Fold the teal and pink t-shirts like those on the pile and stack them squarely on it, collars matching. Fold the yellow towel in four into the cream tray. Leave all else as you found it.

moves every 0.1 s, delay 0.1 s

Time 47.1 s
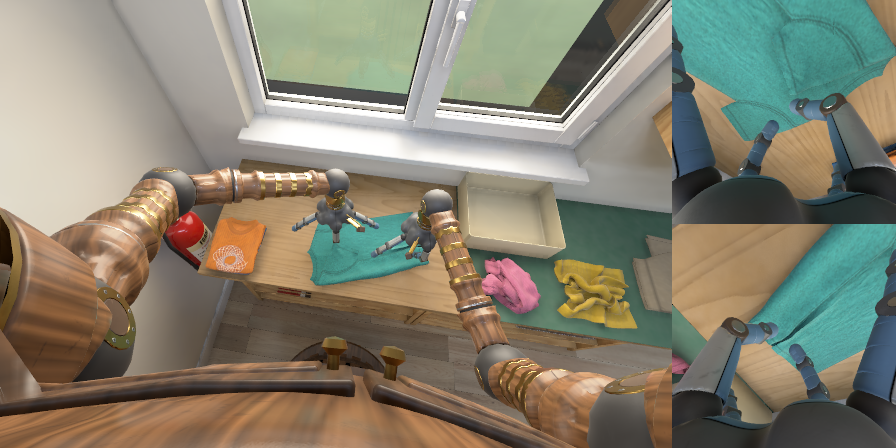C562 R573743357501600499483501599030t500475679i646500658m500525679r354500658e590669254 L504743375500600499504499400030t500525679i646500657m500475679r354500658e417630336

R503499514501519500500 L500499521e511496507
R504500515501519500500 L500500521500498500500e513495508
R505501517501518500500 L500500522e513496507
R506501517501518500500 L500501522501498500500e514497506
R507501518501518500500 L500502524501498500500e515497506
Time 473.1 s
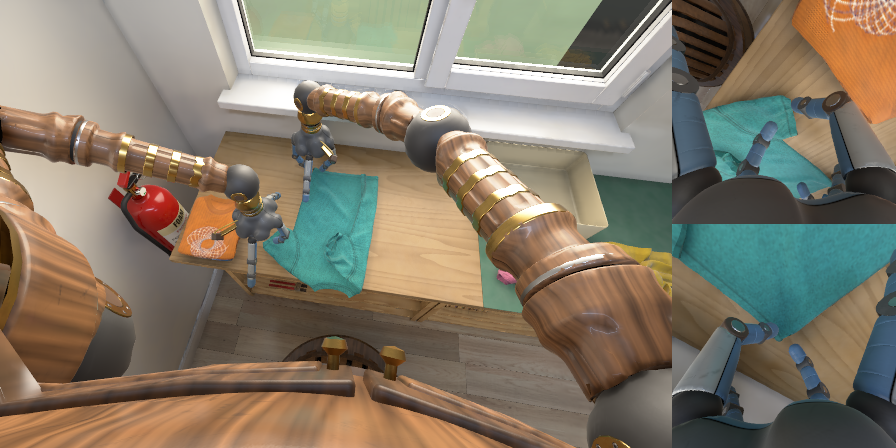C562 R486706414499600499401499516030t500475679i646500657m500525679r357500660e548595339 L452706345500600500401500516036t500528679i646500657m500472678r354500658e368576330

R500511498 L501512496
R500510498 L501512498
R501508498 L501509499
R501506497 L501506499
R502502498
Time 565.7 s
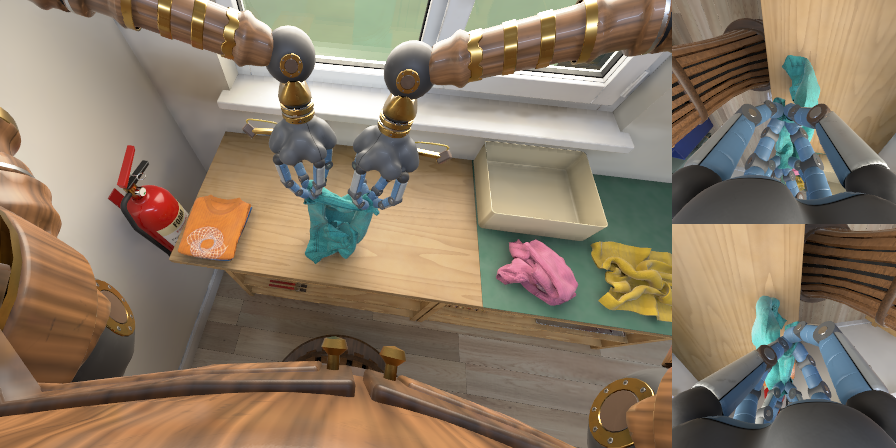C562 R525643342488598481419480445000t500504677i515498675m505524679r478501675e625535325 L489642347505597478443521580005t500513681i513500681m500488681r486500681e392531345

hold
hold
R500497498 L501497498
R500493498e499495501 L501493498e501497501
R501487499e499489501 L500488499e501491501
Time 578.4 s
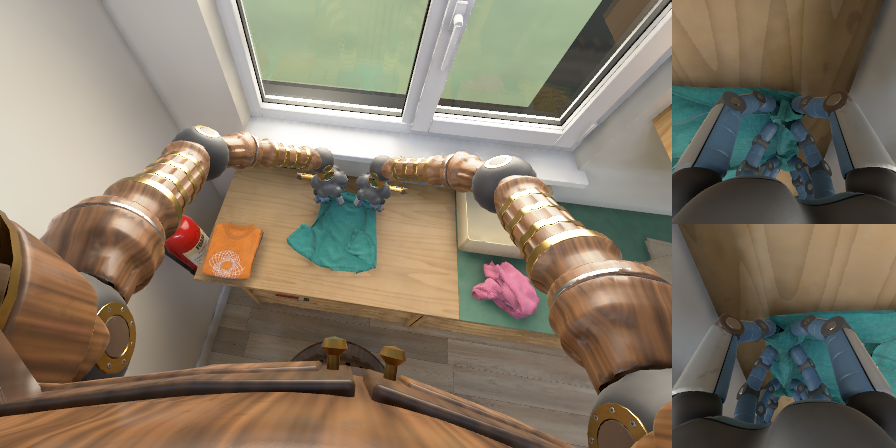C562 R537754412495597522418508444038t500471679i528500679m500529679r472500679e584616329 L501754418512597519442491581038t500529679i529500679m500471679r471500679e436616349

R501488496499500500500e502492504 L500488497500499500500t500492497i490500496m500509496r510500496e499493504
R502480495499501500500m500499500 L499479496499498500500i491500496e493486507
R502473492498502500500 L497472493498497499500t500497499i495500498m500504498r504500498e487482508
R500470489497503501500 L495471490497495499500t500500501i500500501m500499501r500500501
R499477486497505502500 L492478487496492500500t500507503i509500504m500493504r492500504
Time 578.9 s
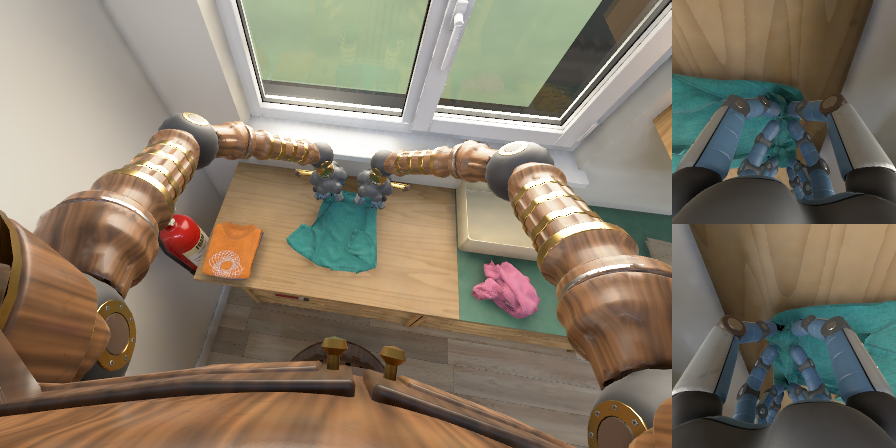C562 R537744409495598520416507446037t500472679i528500679m500528679r472500679e592605332 L500745415512598518439493579023t500521676i519500675m500479675r480500675e428607352

R497489481496508502500 L489489483495490499500
R494495477495512502500 L482495480494488499500r494500502
R491496473495513502500e502499500 L475497476494487499500
R488498469495513502500e503497499 L470498473495487499500t500501500
R487498466495514502500e503501499 L467498470495487499500e470497492
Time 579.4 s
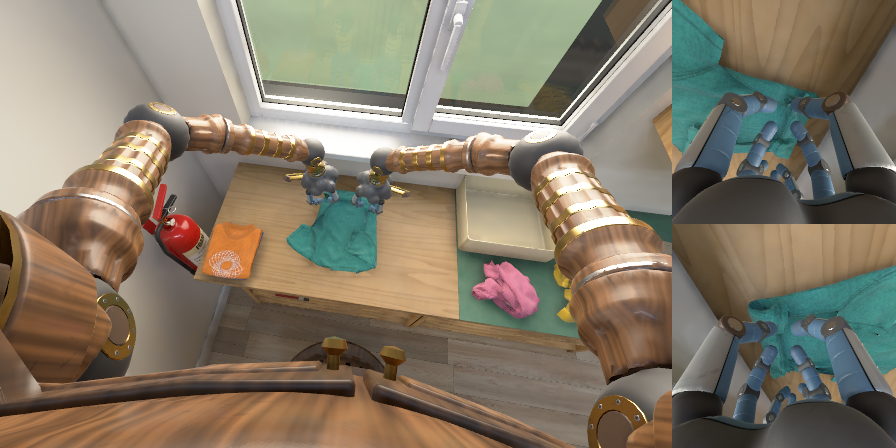C562 R534739397494599514407500463036t500472679i528500679m500528679r472500679e597602333 L490740405510599511423501564036t500528679i528500679m500472679r472500679e413604350

R486498465495514503500e505503497 L467498469494487500500
R487499466496513503500e504504497 L468498469494487500500
R488500467496513501500e501505497 L472499469495486500500
R487501468495513500500e497507498 L475501469496486501500
R486504470495513499500e492509499 L479506469496487503500e482511486
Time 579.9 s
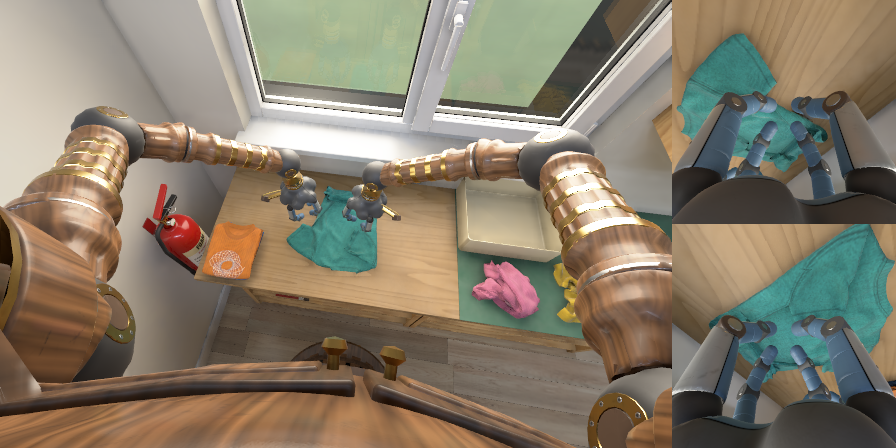C562 R527739381494599509401495486036t500472679i528500679m500528679r472500679e600602332 L474740390509599506410506544037t500528679i528500679m500472679r472500679e399602345

R486509472496513498500e487511500 L481511469496488504500e484523480
R487511475496512497500 L485513471497488504500e489523481
R488512477497510497500 L487514474498489504500
R490511481497508498500 L491513479498492504500
R493508486498506499500 L494509484499494503500
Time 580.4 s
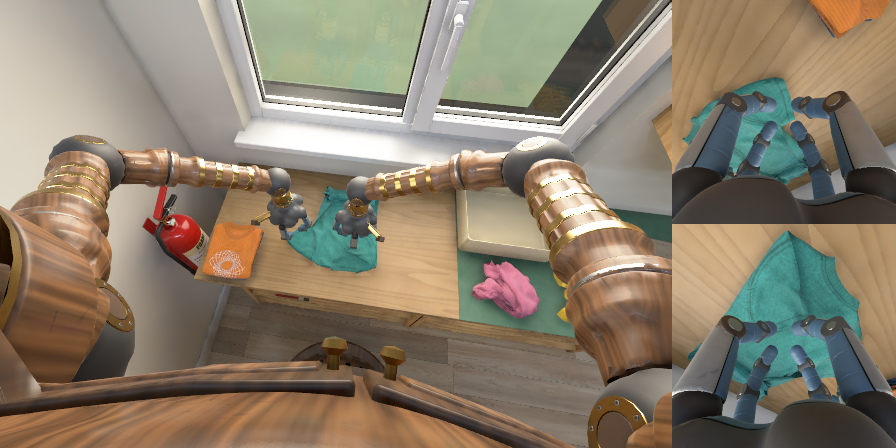C562 R519745366499600501401499512036t500472679i528500679m500528679r472500679e593609331 L464747373502600501402502520037t500528679i528500679m500472679r472500679e390611334

R497504492499503499500 L497504491
hold
hold
hold
hold
hold
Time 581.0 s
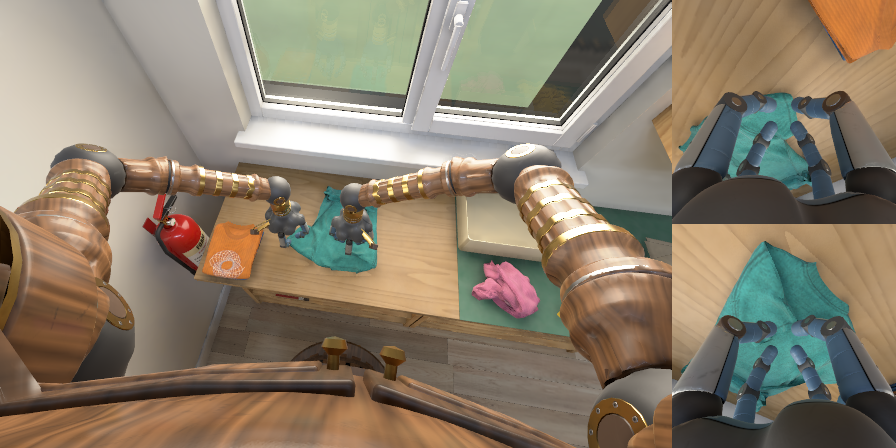C562 R518747363500600500401500516036t500472679i528500679m500528679r472500679e592610331 L462748371500600501401500516037t500528679i528500679m500472679r472500679e389612333

R501499500
hold
hold
hold
R502506498 L501506499
R503512497 L501512499
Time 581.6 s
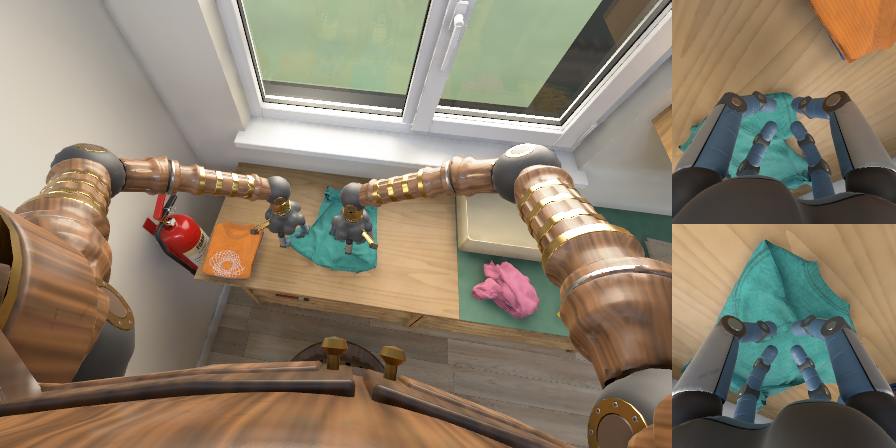C562 R518747364500600500401500516036t500472679i528500679m500528679r472500679e592610331 L462749371500600501401500516037t500528679i528500679m500472679r472500679e389612333

R502514497 L501514498
R502514497 L501514499500500500500
R502514497e493509497 L502514498
R502513497e493508497 L501513499
R501507498e495506498 L501507499
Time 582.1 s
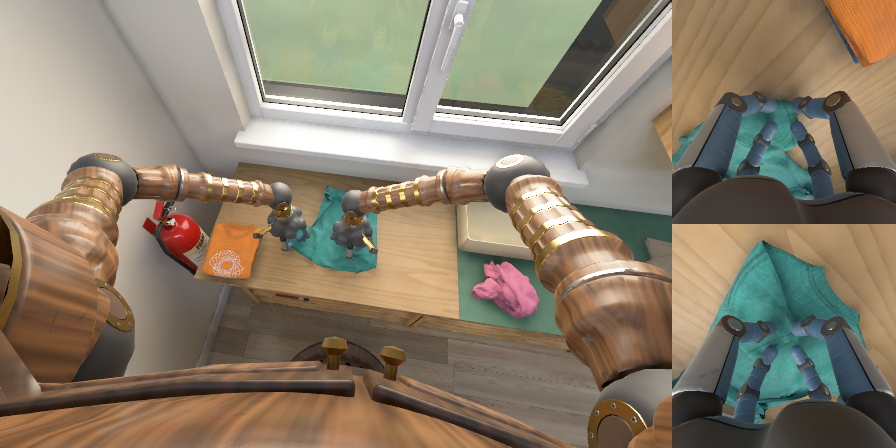C562 R519756363500600500401500516036t500472679i528500679m500528679r472500679e589616329 L462758371500600500401500516037t500528679i528500679m500472679r472500679e393618332

Re497503499 L501502498
R501499499 L500500498
hold
Rt500503500i497500500m500497500r502500500 Lt500497500i498500500m500502500r502500500
Rt500505500i495500500m500495500r505500500 Lt500495500i496500500m500504500r504500500
Rt500505500i495500500m500495500 Lt500495500i496500500m500504500r504500500
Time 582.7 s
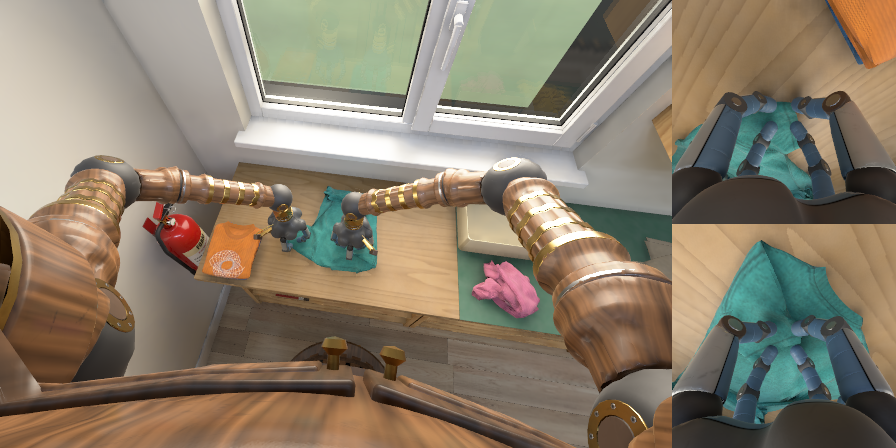C562 R519757363500600500401500516035t500473679i528500679m500527679r472500679e588616329 L462758371501600500401501516036t500528679i528500679m500472679r473500679e393619332

Rt500505500i494500500m500495500r505500500 Lt500495500i495500500m500504500r504500500
Rt500505500i494500500m500495500r505500500 Lt500495500i495500500m500504500r504500500
Rt500506500i494500500m500495500r505500500 Lt500495500i495500500m500504500r504500500
Rt500506500i494500500m500494500r505500500 Lt500495500i495500500m500504500r504500500
Rt500506500i494500500m500494500r505500500 Lt500495500i495500500m500504500r504500500
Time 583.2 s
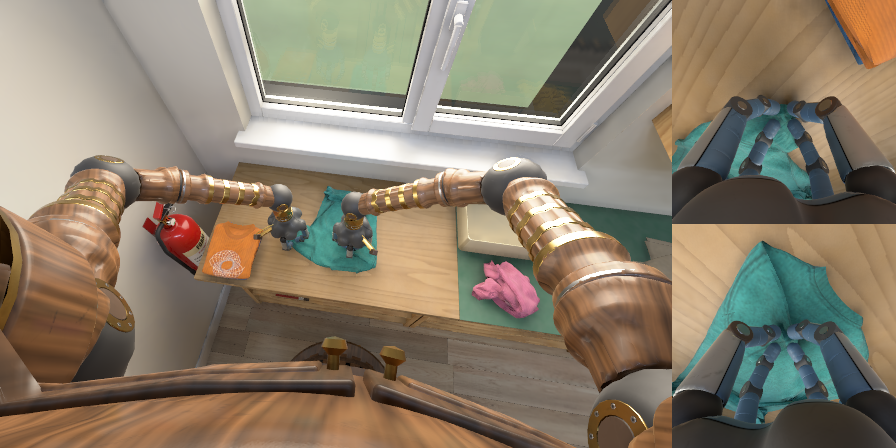C562 R519757363500600500401500516017t500482679i519500680m500519679r480500679e588616329 L462758371501600500401501516020t500518679i520500679m500479679r480500678e393619332

Rt500506499i493500499m500494499r506500499 Lt500495500i495500500m500504500r504500500
Rt500506499i493500499m500494499r506500499 Lt500494500i495500500m500504501r504500501
Rt500506499i493500499m500494499r506500499 Lt500494499i494500499m500505500r504500500
Rt500505500i493500499m500493499r506500500 Lt500494499i494500499m500505500r505500500
Rt500506499i496500498m500492498r507500499 Lt500493499i493501499m500506499r506500499
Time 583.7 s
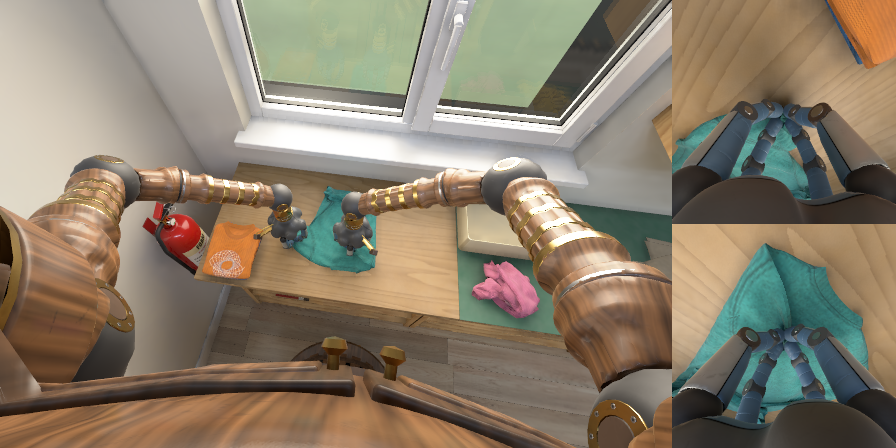C562 R519757363500600500401500516006t500489679i514500681m500514680r485500680e588616329 L462758371501600500401501516009t500512680i515499680m500484679r484500679e393618332

Rt500507500m501490500r503500499 Lt500498498i498501498m500507499r507500499
Rt500508499i494501497m501494497r505500497 Lt500498498i498501498m500507499r502501499
Rt500513492i478501489m500479487r521500489 Lt500489495i487501494m500510494r511501494
Rt500522484i464501478m500466475r533500479 Lt500479489i473501485m500523484r524500484
Rt500529478i455500468m501455465r542499469 Lt500471481i462501473m500534473r536499473
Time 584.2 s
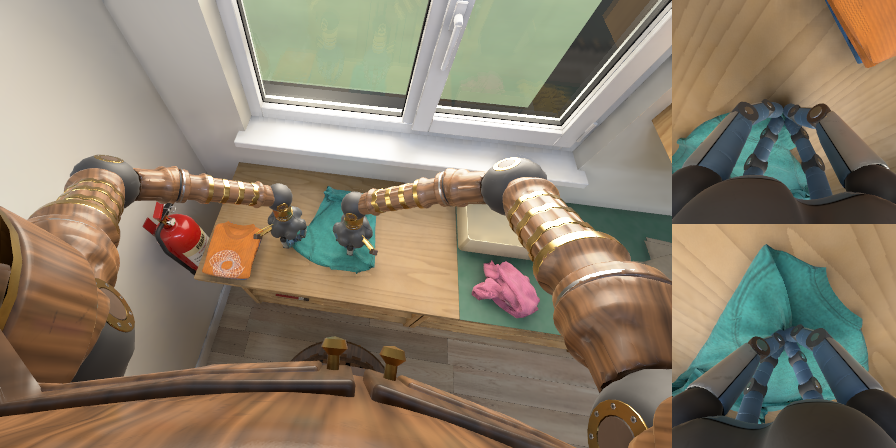C562 R519757363500600500401500516000t500494681i513500681m499513683r488501680e588616329 L462758371501600500401501516005t500512681i515499680m500488680r486501680e393618332

Rt500529479i456500467 Lt500470479i459502469m500537471r538500471
hold
hold
Li460502470
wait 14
R503493499500500501500 L501496498
R506487498 L501491498500500499500
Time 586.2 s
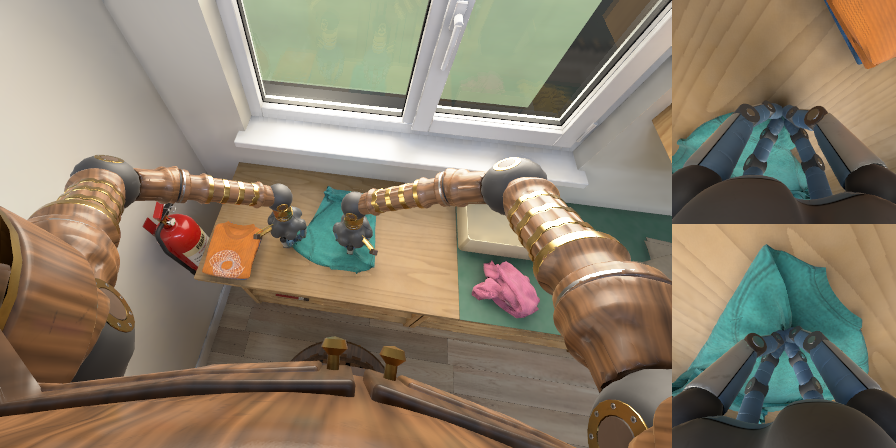C562 R519756363500600500401500516000t500493680i511500682m499512682r489501680e588616329 L462758371500600500401500516002t500509680i514498680m500488679r488501679e393618332

R507485498501500502500 L501488499
R506485497 L500487499500500498500
R506484497500500502500e511489502 L500487499
R506485497 L500488499499500499500
R504491498 L501493499499500499500
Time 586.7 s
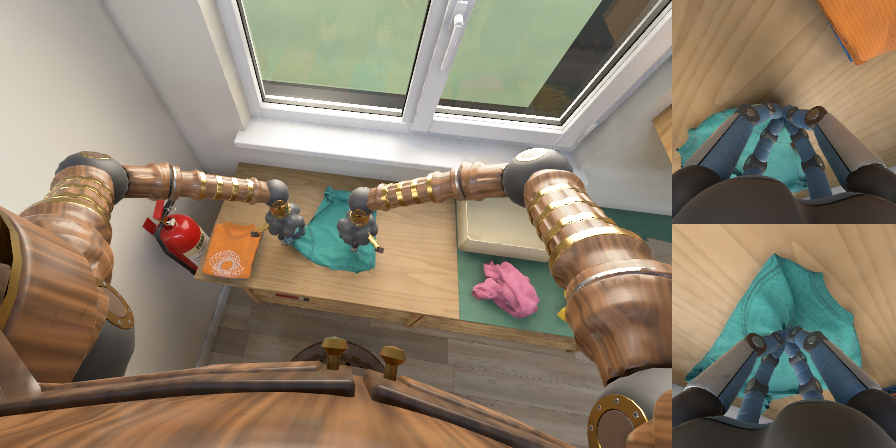C562 R522748362497600501401497516000t500493680i511500682m499512682r489501680e597610330 L462752371503600500401503516002t500509680i514498680m500488679r488501679e389615332

L501497499
hold
hold
hold
hold
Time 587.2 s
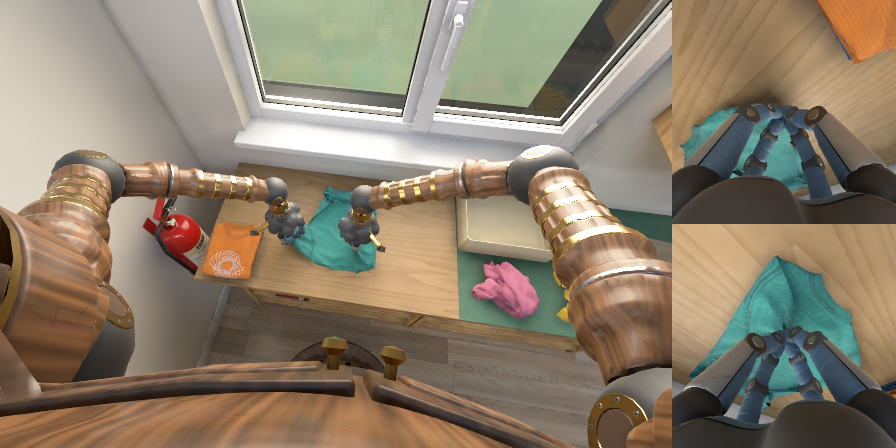C562 R522747362497600500401497516000t500493680i511500682m499512682r489501680e598609330 L462751371504600499401504516002t500509680i514498680m500488679r488501679e389614332

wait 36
R507495498500501501500 L500496499500499500500
R513490496 L500492499e499495503
R520485495501501502500 L500488499500499499500e497492503
R524482495501501502500 L500485500
R528479495500501502500 L499481501500498498500
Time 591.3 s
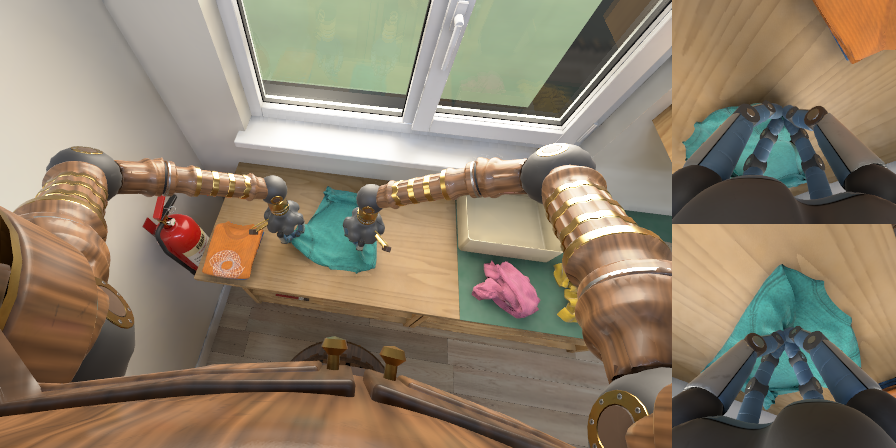C562 R529742361495600502402495517000t500493680i511500682m499512682r489501680e609605328 L462747371505600499401505515002t500509680i514498680m500488679r488501679e387611332

R529479494500502503500e532483492 L498479501499498498500
R531478494500502503500 L497477501499498498500
R533478494499501502500 L497476502499497498500
R535479496499502502500 L496474503499497498500
R537480498500502502500e531480485 L496472505499496497500
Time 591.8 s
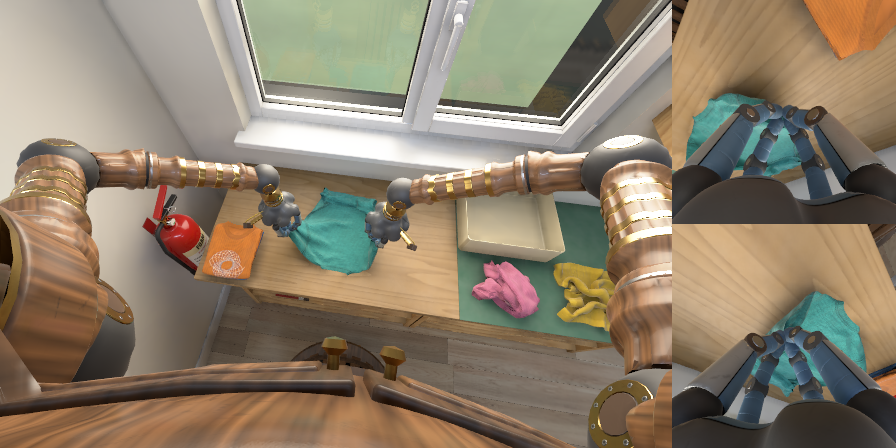C562 R545730358491600502402490520000t500493680i511500682m499512682r489501680e628594321 L460735372508600499401509511002t500509680i514498680m500488679r488501679e379604330

R537480499500502502500e528479486 L496471506499496497500
R533478501500502502500 L496470507499496497500
R525477503500502502500 L498470506499496498500e492483501
R516474505499502502500 L499468507499496498500e495483503
R510472507499502501500 L500467508499497499500e496483503
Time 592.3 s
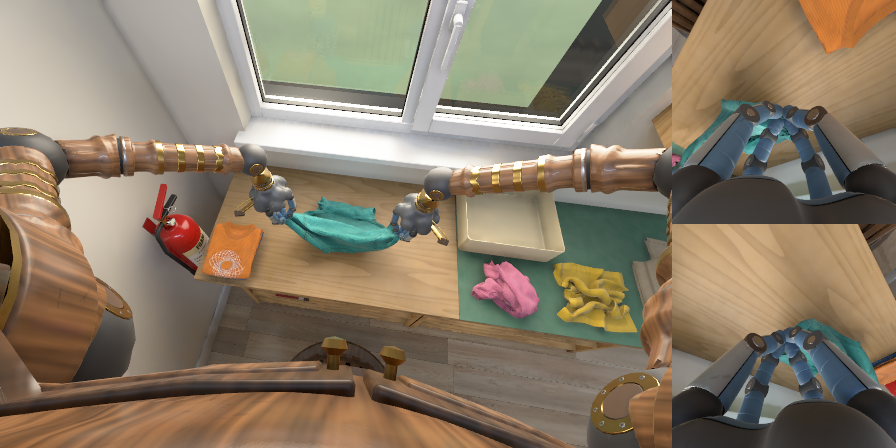C562 R562718360487599503404486524000t500493680i511500682m499512682r489501680e641583314 L458719376513599498401513503002t500509680i513498680m500488679r488501679e372595329

R507469508 L500466510499497499500e498482505
R506467510500501500500 L501466511
R505465511500502501500 L502465512500498499500
R505463512e503478500 L503464512500497500500
R506462512499501500500e502474501 L502463512499498500500
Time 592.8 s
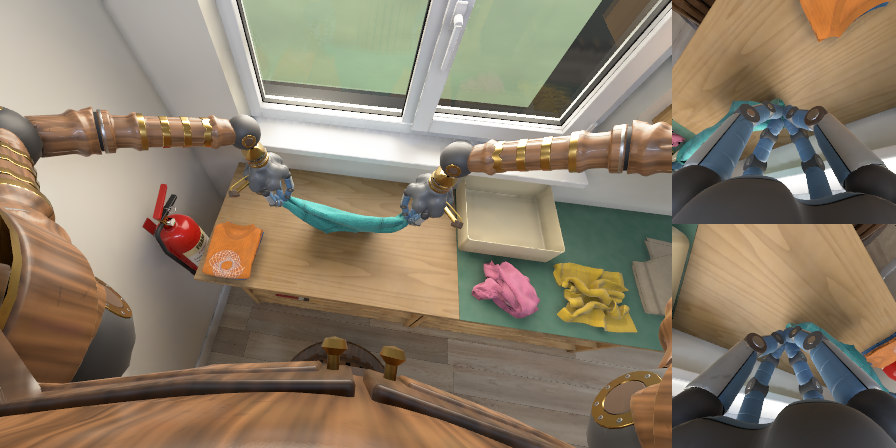C562 R565702365485599503405485527000t500493680i511500682m500512682r489501680e645573312 L459702382515599498401515498002t500509680i513498680m500488679r488501679e371586330

R504461512500501501500e502476500 L503462513499498499500
R503462512500502501500 L502463513e503481507
R503463512 L502463512500498500500e504479507
R503463512500501500500 L502464512500498500500e504482506
R503465510499501500500 L503466510499498500500e504484506
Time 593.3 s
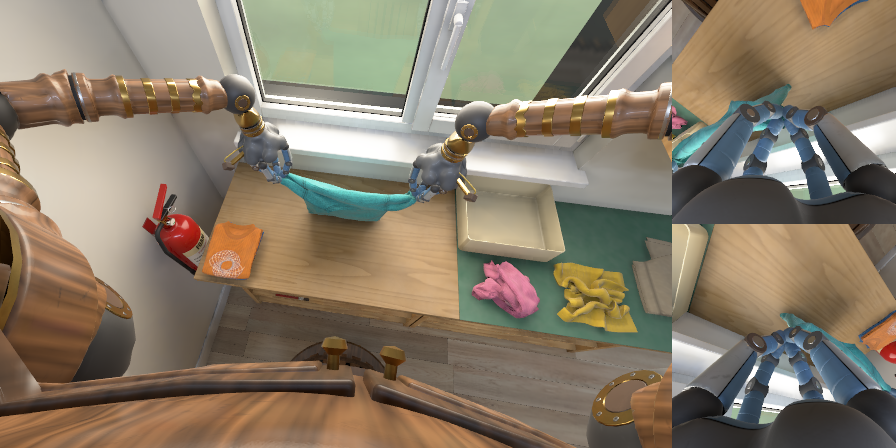C562 R567680373485599503406485529000t500493680i511500682m500512682r489501680e646556311 L460680390515599498401515494002t500509680i513498680m500488679r488501679e370573333

R502464511 L502463511500498500500e503482505
R502464511500501500500 L502464511e505483506
R502465510500502500500e498493501 L502464510500499500500e506483506
R502467509e499489499 L502467509e506485506
R502471507e497489501 L502471507499499500500e506488506
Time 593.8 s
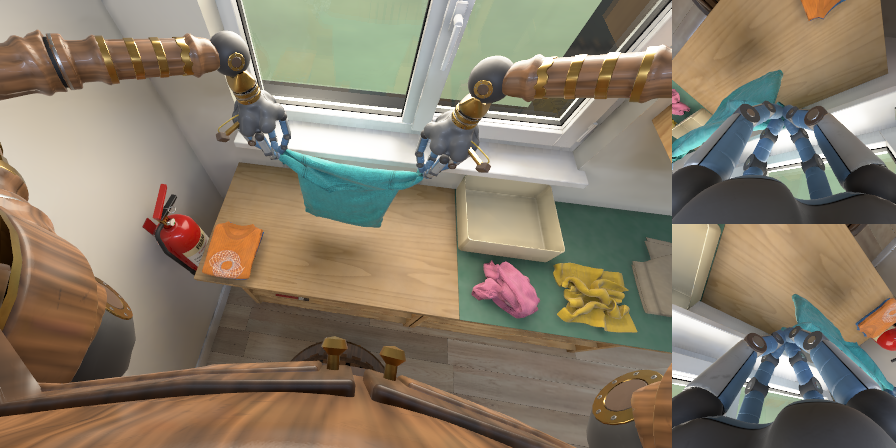C562 R568660379485599503406485532000t500493680i511500682m500512682r489501680e647547309 L461660397515599498402515491002t500509680i513498680m500488679r488501679e371562335

R502476506500501500500e497491501 L502476506e506491505
R502483504e497495502 L501482505e505493504
R501491502e498500502 L501491502
Re498502503
L500499498
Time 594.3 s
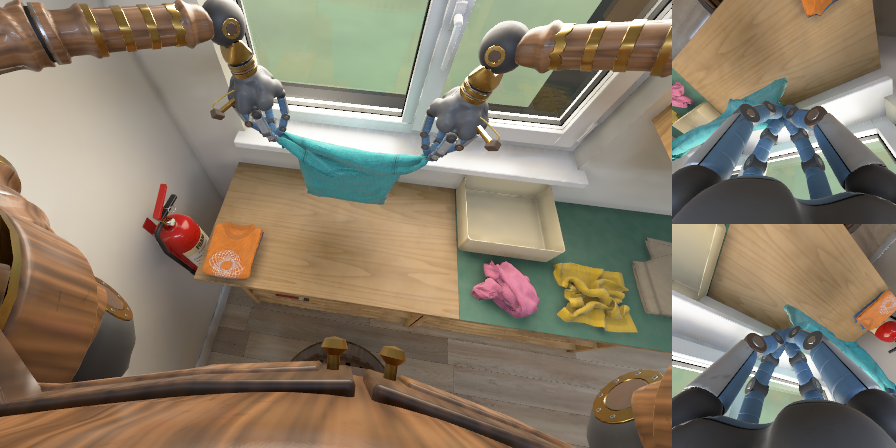C562 R569650382485599503407485533000t500493680i511500682m500512682r489501680e646542309 L461651400516599497402515490002t500509680i513498680m500488679r488501679e372558335

R500499498
L500499498
hold
hold
R500500498
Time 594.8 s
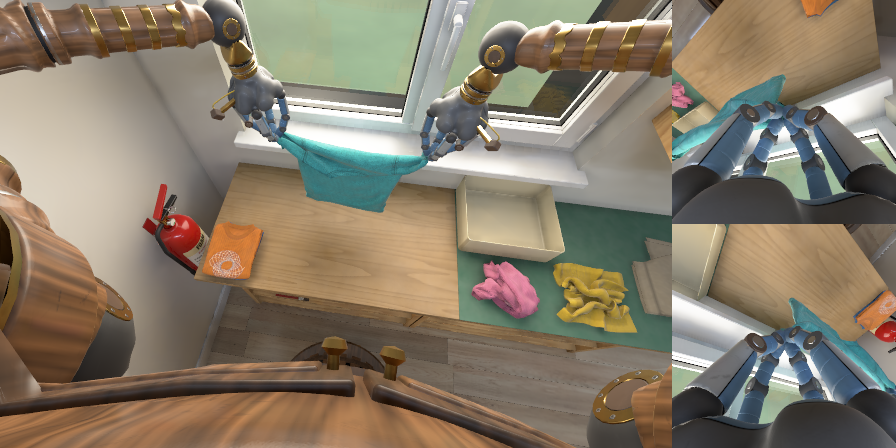C562 R569651382485599503407485533000t500493680i511500682m500512682r489501680e646543309 L461651400516599497402515490002t500509680i513498680m500488679r488501679e372558335

hold
hold
hold
hold
hold
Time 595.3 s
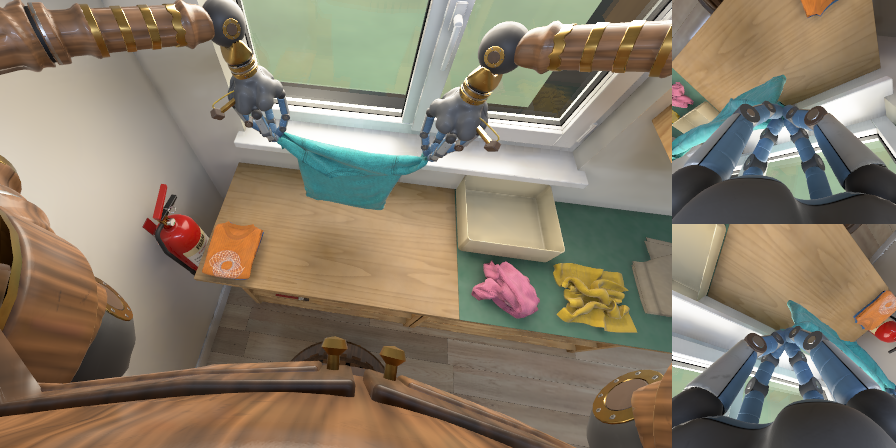C562 R568651382485599503407485533000t500493680i511500682m500512682r489501680e646543309 L461651400516599497402515490002t500509680i513498680m500488679r488501679e372558335

hold
hold
hold
hold
hold
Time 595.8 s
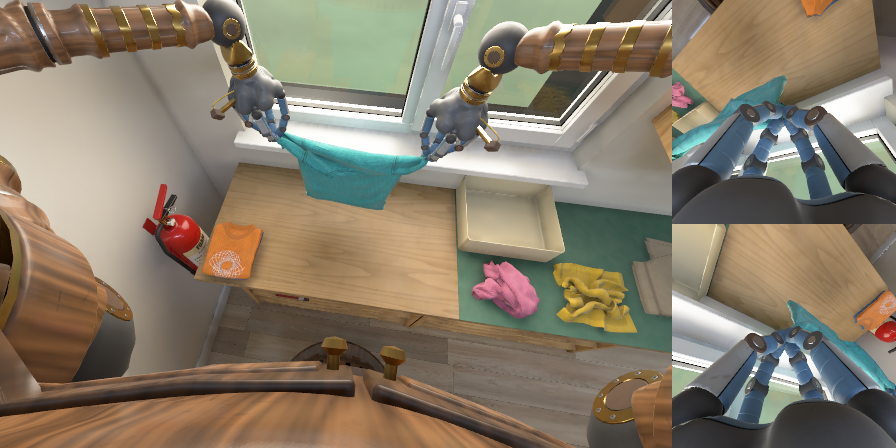C562 R568651382485599503407485533000t500493680i511500682m500512682r489501680e646543309 L461651400516599497402515490002t500509680i513498680m500488679r488501679e372558335

hold
hold
hold
hold
hold
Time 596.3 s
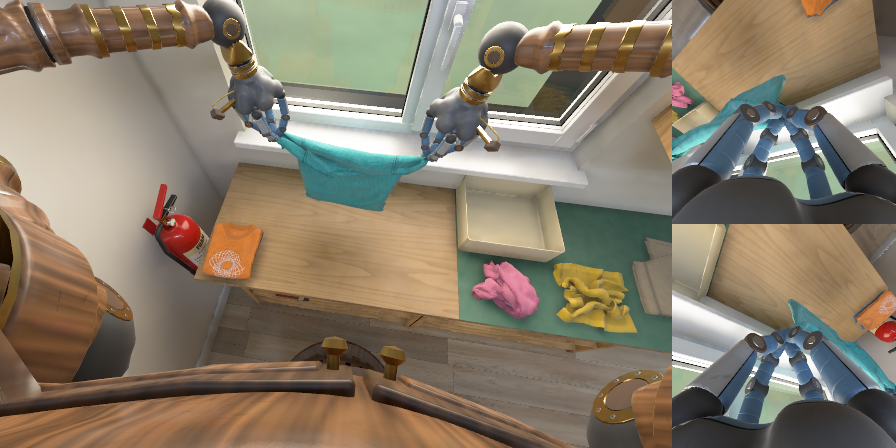C562 R568651382485599503407485533000t500493680i511500682m500512682r489501680e646543309 L461651400516599497402515490002t500509680i513498680m500488679r488501679e372558335

hold
hold
hold
hold
hold
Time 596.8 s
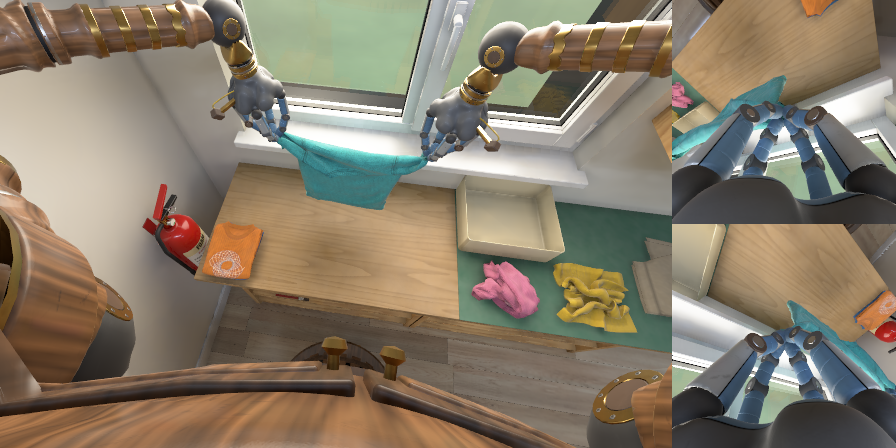C562 R568651382485599503407485533000t500493680i511500682m500512682r489501680e646543309 L461651400516599497402515490002t500509680i513498680m500488679r488501679e372558335

hold
hold
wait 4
R502500502502500500500 L501500503502499500500
R503501506504500500500 L502501507504499499500
R503502508504500500500 L503501508505499499500
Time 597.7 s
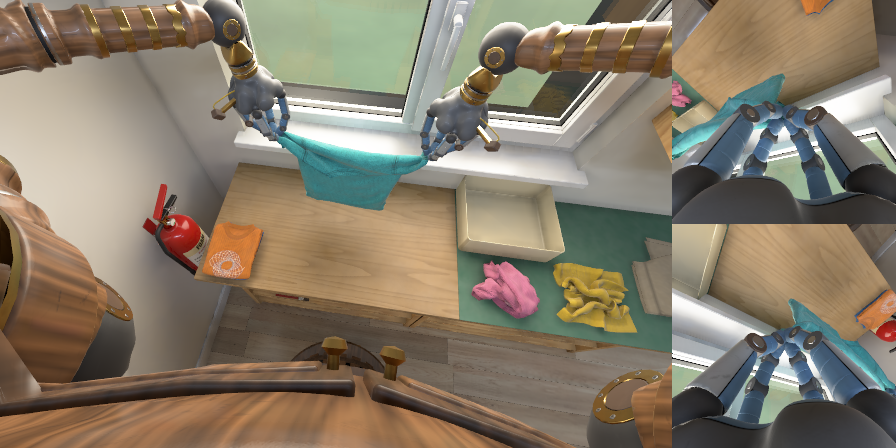C562 R569651383485599505407484532000t500493680i511500682m500512682r489501680e646543309 L462651401516599499402516490002t500509680i513498680m500488679r488501679e372558335

R502502509505501499500 L503501508505499499500
R502502508505501499500 L503502508505500499500
R502501507504500499500e497500503 L503502507505500499500
R502500504503500500500 L502501503
hold
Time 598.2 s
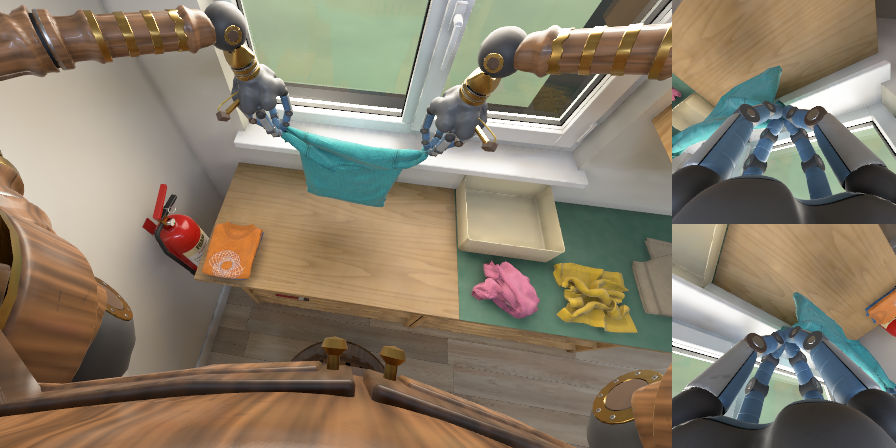C562 R570652389486598512407483532000t500493680i511500682m500512682r489501680e646543309 L463653406517598507402518491002t500509680i513498680m500488679r488501679e372560335

L500498499
hold
hold
hold
R500500499 L501500499
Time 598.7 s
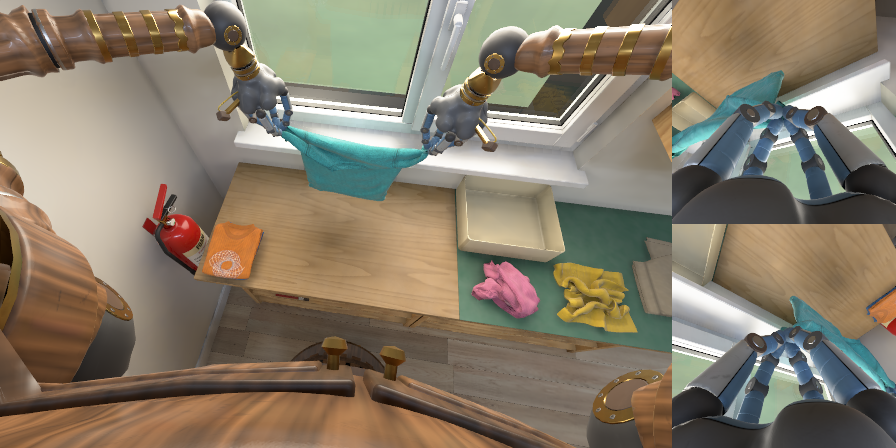C562 R570652389486598513407482532000t500493680i511500682m500512682r489501680e646543309 L463652407518598508402518491002t500509680i513498680m500488679r488501679e372560335

R500504499e497507504 L501504498e504505504
R500511498e497514503 L500511498e504512504
R501518498e498523503 L500518498e504520503
R501524498e498527503 L500524499e504525503
R501525499e498527504 L500525499e504526503
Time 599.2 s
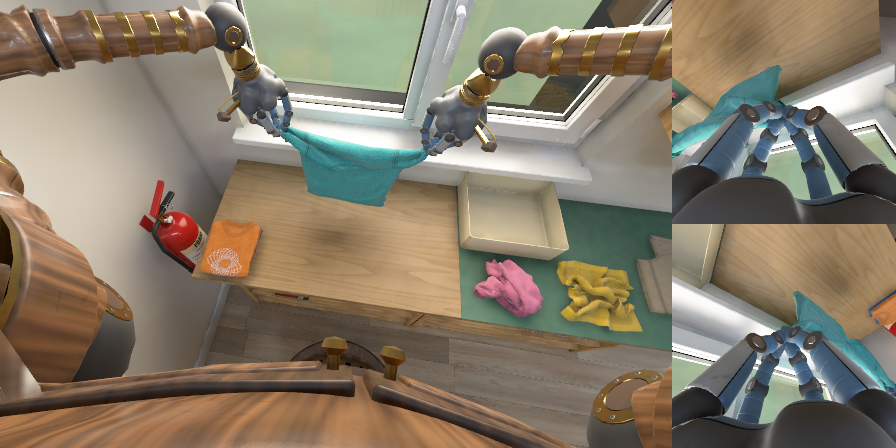C562 R570653389486598513407482532000t500493680i511500682m500512682r489501680e646543309 L463654407518598508402518491002t500509680i513498680m500488679r488501679e372560336

R500520499e497523504 L500520498e503523503
R500517498e498522503 L500517498e503521503
R500516497e498522502 L500515498e503520503
R501519498e498523503 L500518498e504522503
R501518499e498522503 L501517498e504521503
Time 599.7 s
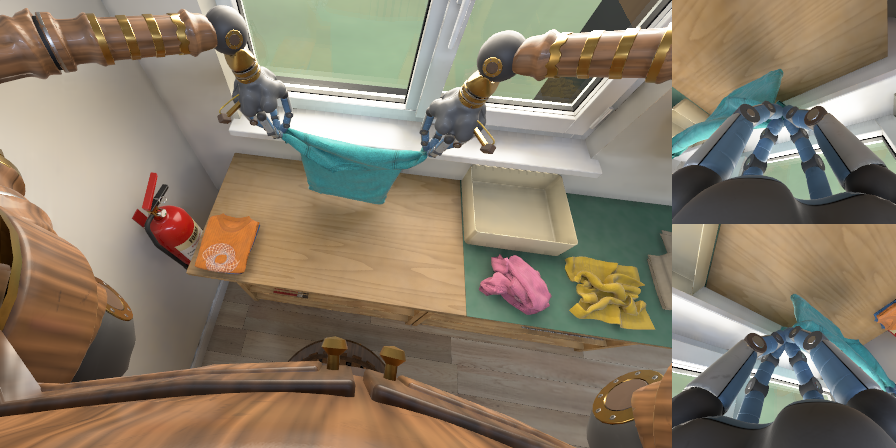C562 R570654389486598513407482532000t500493680i511500682m500512682r489501680e646544309 L463654407518598508402518491002t500509680i513498680m500488679r488501679e372561336

R500516499e498521503 L501516499e504520503
R500512498e498518502 L500512499e504517503
R501506498e498512502 L500506499e503511503
Re498506502
L500498498
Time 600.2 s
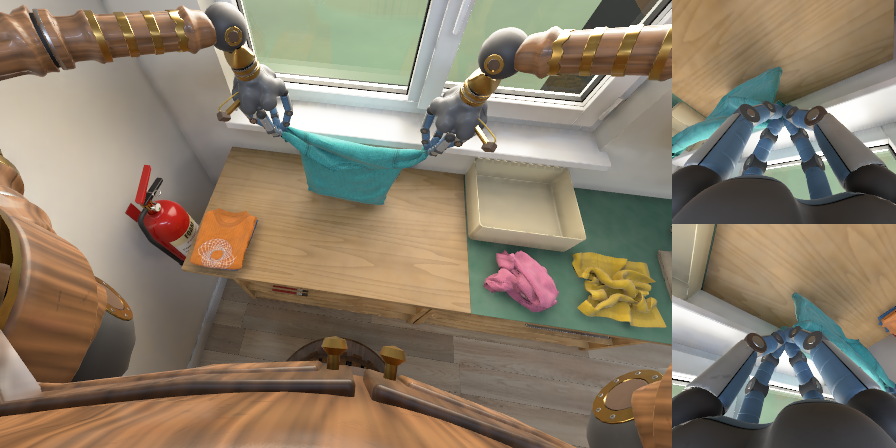C562 R570652389486598513407483532000t500493680i511500682m500512682r489501680e646543309 L463653407518598508402518491002t500509680i513498680m500488679r488501679e372560335

hold
hold
R500500499
hold
R500502497 L500502497
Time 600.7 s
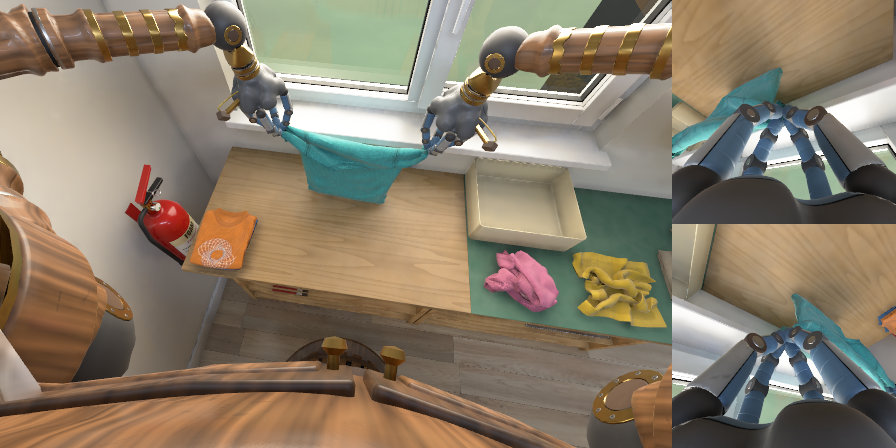C562 R570652389486598513407482532000t500493680i511500682m500512682r489501680e646542309 L463652407518598508402518491002t500509680i513498680m500488679r488501679e372560335

R500506495 L500506495
R499511492 L499510492
R499515490500500499500 L498514489
R499518488 L498517487
R498519486 L498518485500500501500e499508499
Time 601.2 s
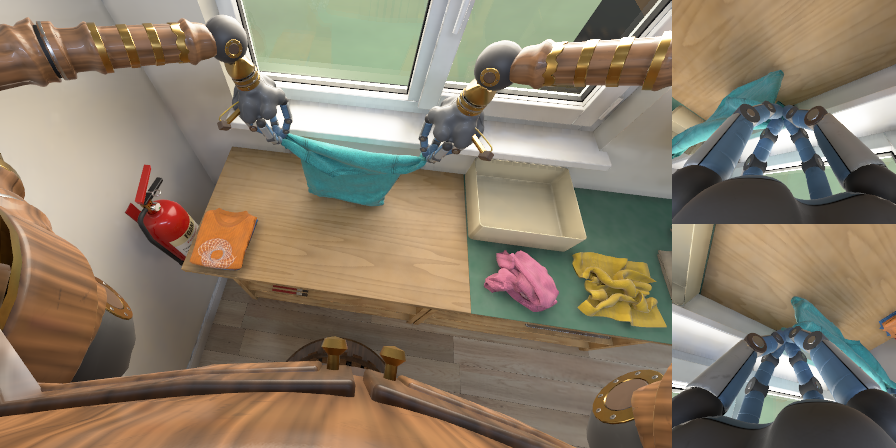C562 R570659385487598513407483532000t500493680i511500682m500512682r489501680e647546309 L462659403518598508402518491002t500509680i513498680m500488679r488501679e370564334

R498519484499500500500e500510502 L498518484499500501500e500507500
R498518483498500500500e500509502 L498517483e500509499
R497517482498500501500e499511502 L498518481498500500500e499510497
R497518480 L497517481498500500500
R498516480499500500500 L497516481498500500500
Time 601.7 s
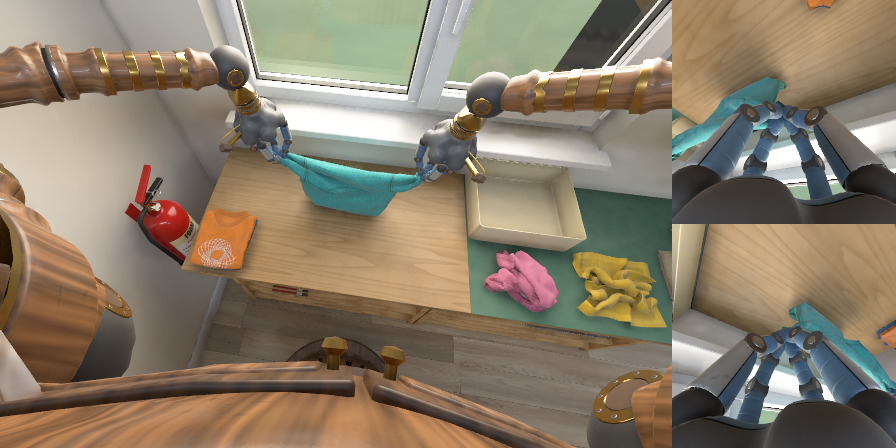C562 R568669377486598510407483532000t500493680i511500682m500512682r489501680e647549309 L461669395517598505402517491002t500509680i513498680m500488679r488501679e369566332

R498516480498500500500 L497516480498500500500
R497516480498500500500 L497516480498500501500
R497516480498499500500e499510502 L497516480
R498515480e501509500 L497515480499500500500
R497515480499500501500e502510499 L497515480498500500500
